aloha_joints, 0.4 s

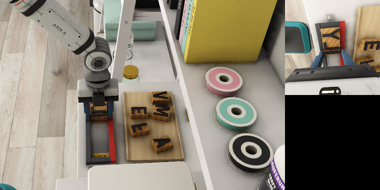R joints -12 34 106 -1 39 -84, 576 107 37, 1 0 -100, 99 12 1, 56. Torso joints 380. Camera 654 -685 893, 4 72 -70, 100 0 6
[-0.207, 0.601, 1.842, -0.010, 0.688, -1.474, 0.51, 0.380]

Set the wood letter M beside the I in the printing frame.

[-0.206, 0.588, 1.834, -0.007, 0.709, -1.480, 0.59, 0.380]
